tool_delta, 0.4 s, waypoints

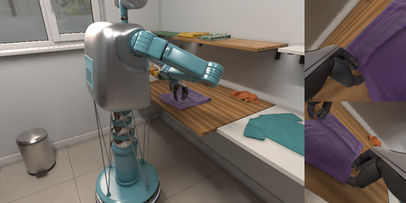R 160 475 1090, 0 100 0, 87 0 49, 29, tips 15 25 125, 21 69 126, 4 69 126. L 153 517 1361, -11 99 -6, -86 -12 -49, 29, tips 15 -25 124, 21 -69 125, 4 -69 125. Base. Camera 1328, -1 41 91, 100 2 0

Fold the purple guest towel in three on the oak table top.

R500500500500500500501t500500500i500500500m500500500 L500514511500500500501t500500500i500500500m500500500
